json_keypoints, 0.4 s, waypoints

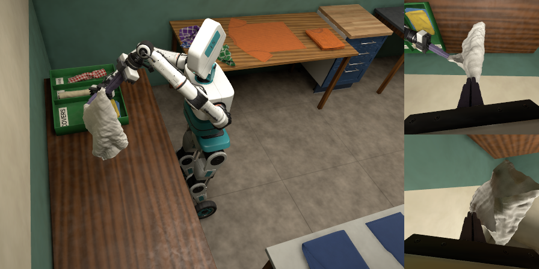R 688 -29 401, 59 80 12, -81 58 12, 2. L 593 146 642, 62 -6 -78, -7 99 -14, 2. Base. Camera 687 1254 1606, -31 -59 -74, -93 34 12
{"right": {"points": [617.7, -125.0, 386.0, 697.2, -35.5, 399.7, 679.7, -23.0, 402.2]}, "left": {"points": [518.5, 154.1, 735.4, 592.2, 157.1, 640.1, 593.7, 135.7, 643.0]}, "base": [0.0, 0.0, 0.000]}

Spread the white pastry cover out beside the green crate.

{"right": {"points": [623.7, -156.6, 409.4, 700.3, -63.7, 408.1, 684.0, -52.5, 411.5]}, "left": {"points": [530.5, 163.0, 721.4, 609.1, 164.4, 630.1, 606.3, 143.7, 629.8]}, "base": [0.0, -0.1, 0.000]}
